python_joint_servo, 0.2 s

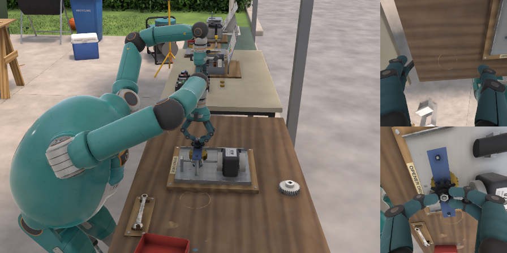R joints 144 20 -83 80 115 -87 89, 407 158 128, 0 1 -100, 100 1 0, 16, tips 0 -17 130, 12 16 131, -12 16 131. L joints 72 134 -33 99 -53 100 -85, 349 498 238, 0 0 -100, 0 -100 0, 126, tips 0 75 145, 12 -74 147, -12 -74 147. Torso joints 351. Base. Camera 651 -1141 829, -19 88 -44, 98 21 0
right.servo_j([2.519, 0.350, -1.449, 1.388, 2.005, -1.512, 1.549])
right.gripper.move(0.016)
right.move_thumb(0.000, -0.017, 0.130)
right.move_index(0.012, 0.016, 0.131)
right.move_middle(-0.012, 0.016, 0.131)
left.servo_j([1.265, 2.343, -0.573, 1.733, -0.928, 1.738, -1.480])
left.gripper.move(0.126)
left.move_thumb(0.000, 0.075, 0.145)
left.move_index(0.012, -0.074, 0.147)
left.move_middle(-0.012, -0.074, 0.147)
torso.move(0.351)
base.move(0.000, 0.000, 0.000)

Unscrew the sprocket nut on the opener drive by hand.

right.servo_j([2.555, 0.353, -1.500, 1.388, 2.048, -1.474, 2.008])
right.gripper.move(0.014)
right.move_thumb(0.000, -0.015, 0.130)
right.move_index(0.012, 0.013, 0.131)
right.move_middle(-0.012, 0.013, 0.131)
left.servo_j([1.265, 2.343, -0.574, 1.733, -0.929, 1.737, -1.480])
